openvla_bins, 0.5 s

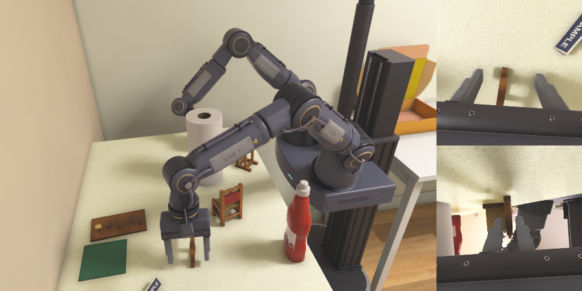R 33 -6 1221, 76 62 -21, 56 -44 70, 18. L -72 267 808, 4 91 41, -100 7 -6, 76. Base. Camera 686, -2 -85 -53

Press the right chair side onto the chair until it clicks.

128 128 128 128 128 128 41 134 116 123 189 135 139 176 128 128 128
